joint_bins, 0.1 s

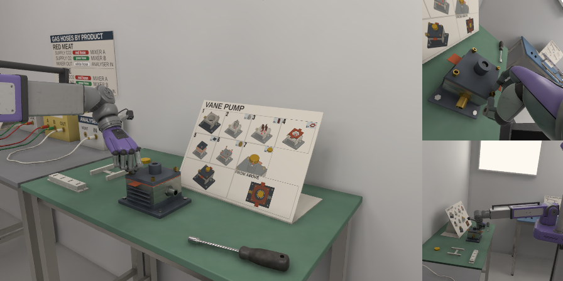R joints -24 82 150 -33 -97 113, 636 150 912, -1 1 -100, 3 -100 -1, 3, tips 18 31 104, 18 65 105, 7 34 77, -8 29 71, -18 31 63. Torso joints 699. Base. Camera 194 -651 1235, 67 70 -25, 72 -69 -1

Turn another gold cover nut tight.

130 127 110 127 156 92 11 128 128 128 128 126 127 128 128 128 128 128 130 128 128 129 128 128 128 128
